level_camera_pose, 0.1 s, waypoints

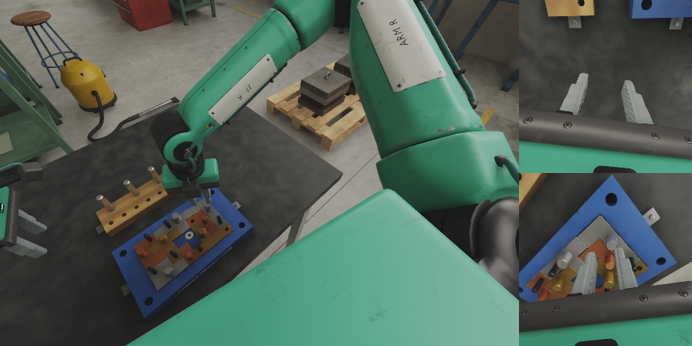R -144 472 279, -1 100 0, 98 1 18, 24. L -436 423 159, -1 100 0, 51 0 -86, 45. Base. Camera 571, 0 79 61, 100 0 0
R464618320499600500598501518024 L391606290499600500551500414045 B500500500

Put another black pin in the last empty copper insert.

R450619330499600500598501518024 L391606290500600500551501414045 B500500499
